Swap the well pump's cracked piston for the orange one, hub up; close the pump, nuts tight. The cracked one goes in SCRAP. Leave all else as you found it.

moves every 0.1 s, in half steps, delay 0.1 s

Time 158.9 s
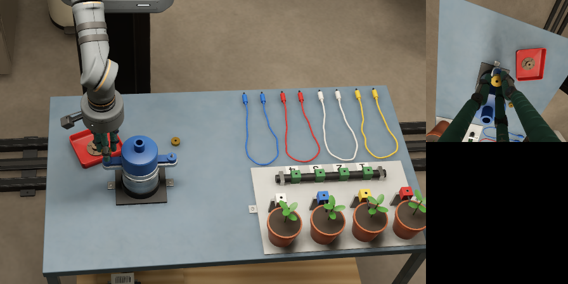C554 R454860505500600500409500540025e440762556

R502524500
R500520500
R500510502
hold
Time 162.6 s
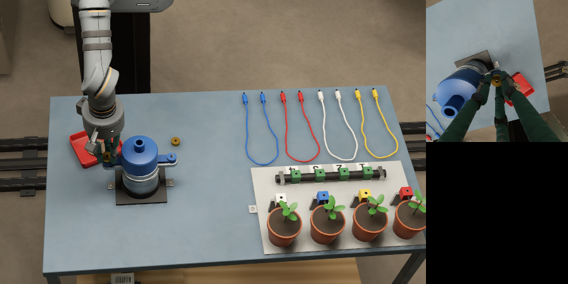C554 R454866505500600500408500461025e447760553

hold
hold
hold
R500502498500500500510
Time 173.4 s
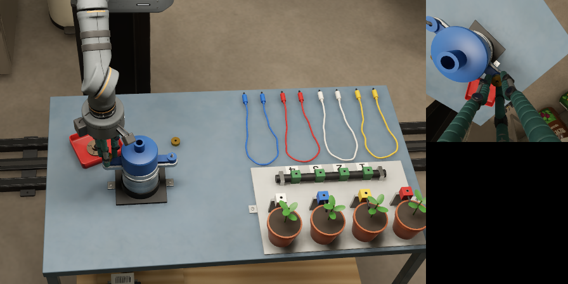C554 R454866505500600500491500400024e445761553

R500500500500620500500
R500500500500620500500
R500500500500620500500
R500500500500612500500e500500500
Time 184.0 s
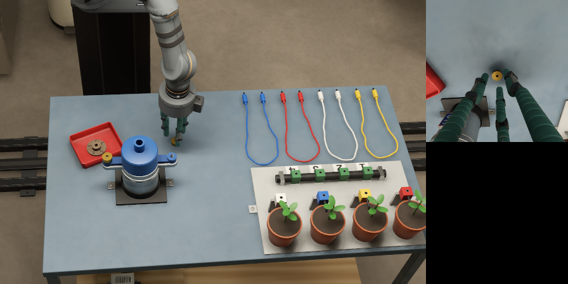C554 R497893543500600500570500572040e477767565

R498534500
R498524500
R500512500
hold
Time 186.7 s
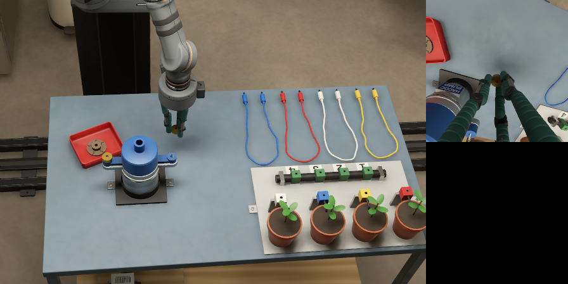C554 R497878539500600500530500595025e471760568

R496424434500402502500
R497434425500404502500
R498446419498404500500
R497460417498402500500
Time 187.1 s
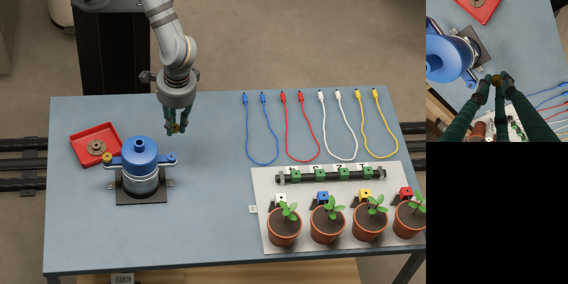C554 R497861526500600501459499591025e467757566

R497484429498402500500
R498504445498406500500
R498518468498422500500
R499524484498444500500
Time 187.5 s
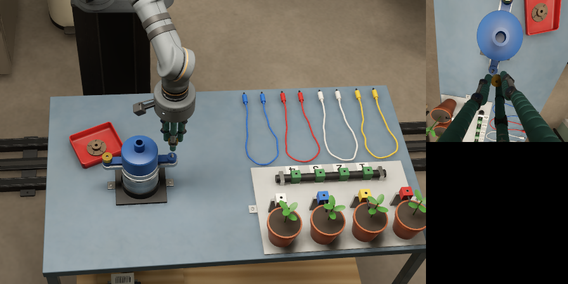C554 R496857511500600501409500541025e468763559

R499516494498470500500
hold
hold
R500510502
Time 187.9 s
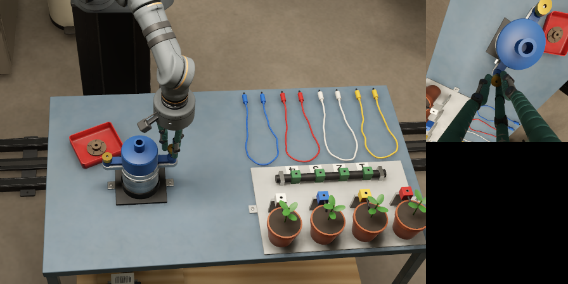C554 R496860509500600500401500516025e468765557

R500522502
R498524500
R498520500
R500510500
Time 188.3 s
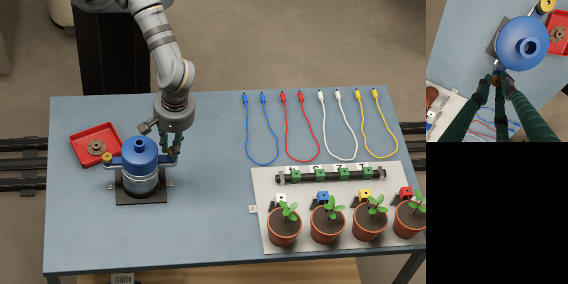C554 R496863509499600500401499516025e468767556

hold
hold
R500506500
R502510500500502500500
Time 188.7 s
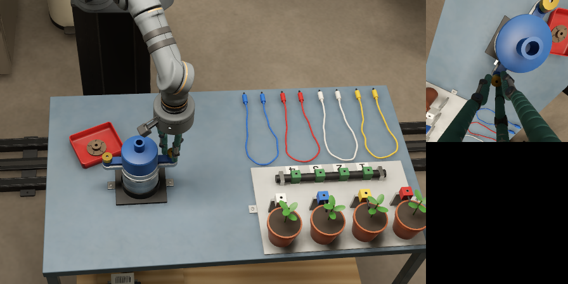C554 R496865509500600500401500516025e469767556

R502508500500508500500
R500502500500520498500
R500502498500558498500
R500502498500596500500
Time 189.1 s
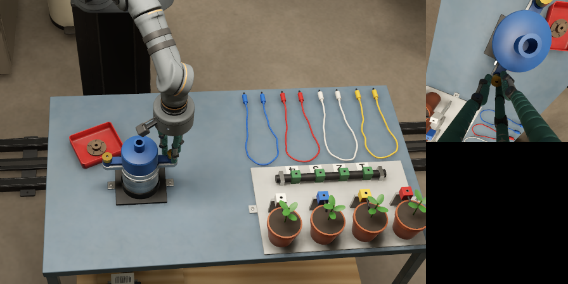C554 R496866509500600500404500528025e469768555

R502502498500614500500
R500500500500618498500
R500502500500618498500
R500502498502616498500
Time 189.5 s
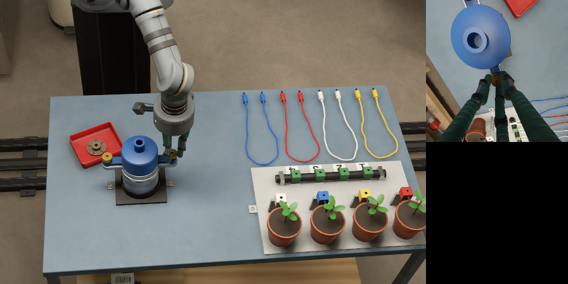C554 R496866509500600499457500590025e469767556

R500502500502618498500e497504496
R500502500502618498500
R500502500502618498500
R500502500500618498500
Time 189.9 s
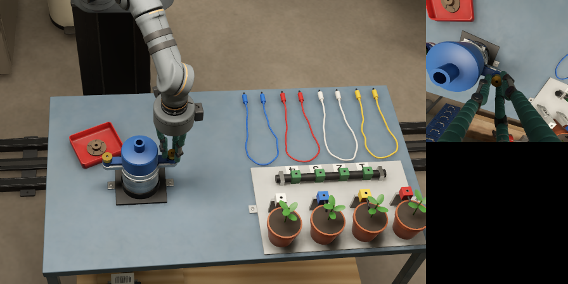C554 R496866509500600500541500591025e470767555

R500502500500618498500
R500502500502616498500
R500502500502618498500
R500502500500618500500
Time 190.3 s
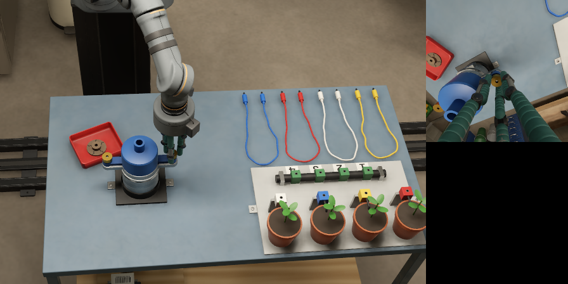C554 R496866509500600500596500527025e471766555

R500502500500618500500
R500502500500616498500
R500502500500616498500
R500502500502616498500
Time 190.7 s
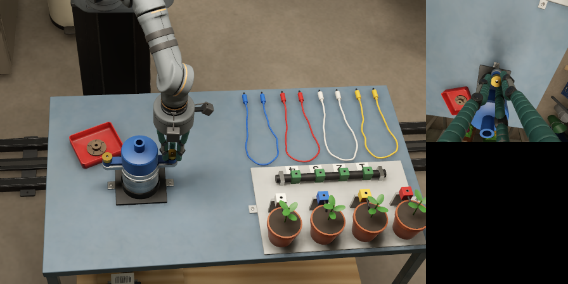C554 R496866509500600500582500443025e472765556

R500502500502618498500
R500502500500618498500
R502502500500618500500
R502502500502618500500
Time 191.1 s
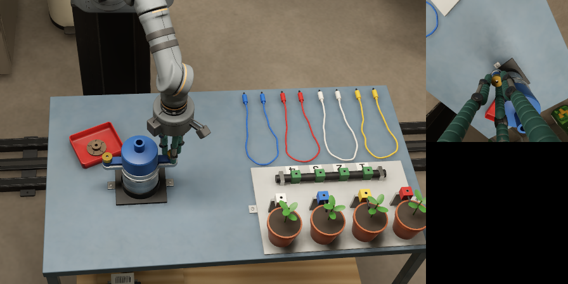C554 R496866509500600500509500400025e473764556

R502502500500618498500e500500500
R502500500500616498500
R502500500500616498500
R502500500500608500500
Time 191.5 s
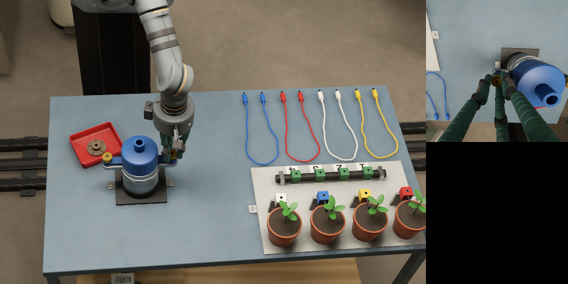C554 R496866509500600500429500430025e474764556

R502500500500568500500
R502500500500526498500
hold
hold
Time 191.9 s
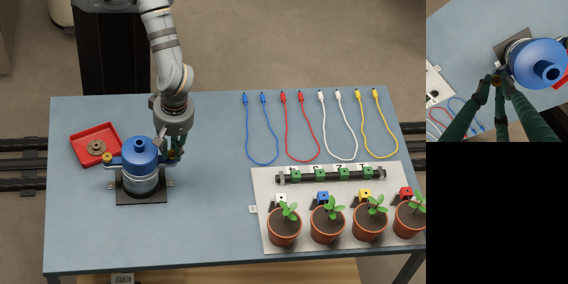C554 R496866509500600500407500464025e475764556

hold
hold
R502502500500500500510
hold
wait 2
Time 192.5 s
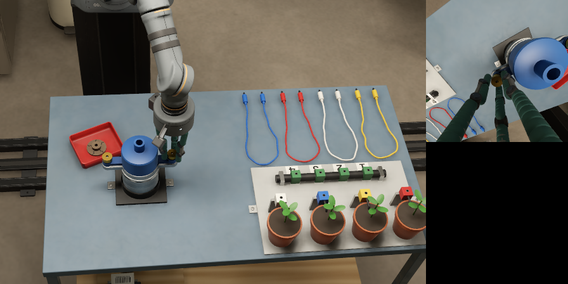C554 R496867509500600500407500464031e475764556

R498498498500474500500
R498498498500432500500
R500500500500400500500
R500502500500390500500
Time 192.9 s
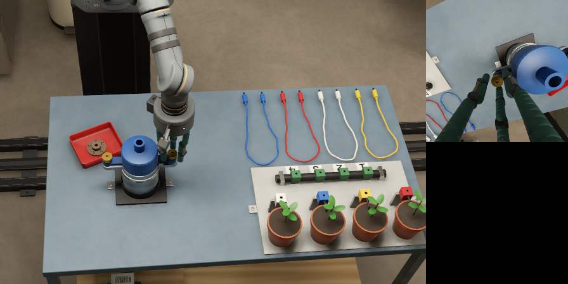C554 R496866509500600500413500451035e475764556

R500500500500390500500
R498500500500390500500
R500500500500388500500
R500500500500390500500
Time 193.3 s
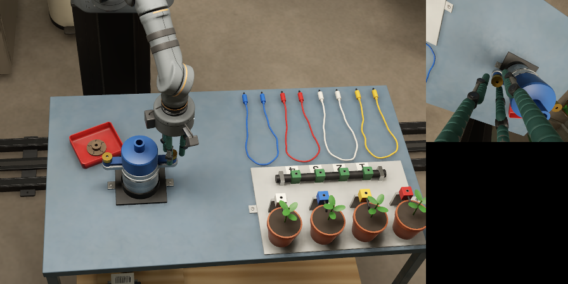C554 R496866509500600500485500401035e473764556

R500500500500390500500
R500500500500390500500
R500500500500390500500
R500500500500390500500
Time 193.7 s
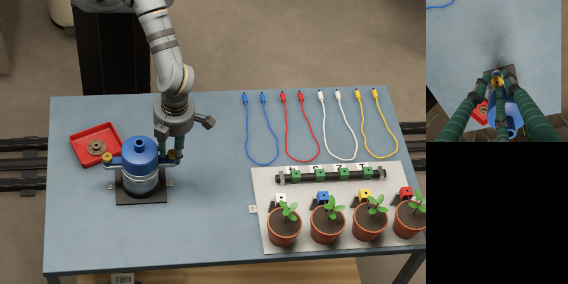C554 R496867509500600500563500422035e472765556

R500500500500390500500
R500498498500390500500
R500498500500390500500
R498500500500388500500
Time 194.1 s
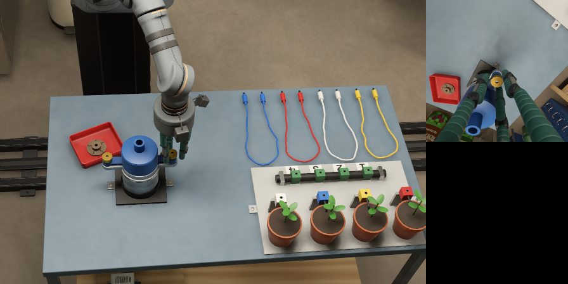C554 R496866509500600500600500493035e471766556

R500502502500388500500
R500500500500390500500
R500500500500390500500
R500500500500390500500
